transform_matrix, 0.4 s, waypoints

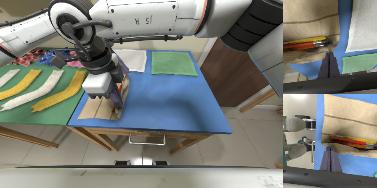R 344 85 870, 0 -9 -100, 100 -7 0, 2. L 537 78 876, -2 -56 -83, 100 -7 2, 2. Base. Head 0 52. Camera 145 0 1179, 62 0 -78, 0 -100 0
right matrix: 0.071 0.997 -0.004 0.344 0.994 -0.071 -0.088 0.085 -0.088 0.002 -0.996 0.870; gripper: 0.002
left matrix: 0.072 0.997 -0.023 0.537 0.825 -0.072 -0.560 0.078 -0.560 0.021 -0.828 0.876; gripper: 0.002
base: 0.000 0.000 0.000
head: 0.001 0.901

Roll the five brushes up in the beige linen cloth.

right matrix: 0.079 0.997 -0.007 0.345 0.988 -0.079 -0.130 0.110 -0.130 0.004 -0.991 0.866; gripper: 0.000
left matrix: 0.067 0.997 -0.029 0.539 0.717 -0.069 -0.693 0.103 -0.693 0.025 -0.720 0.872; gripper: 0.004
head: 0.004 0.901
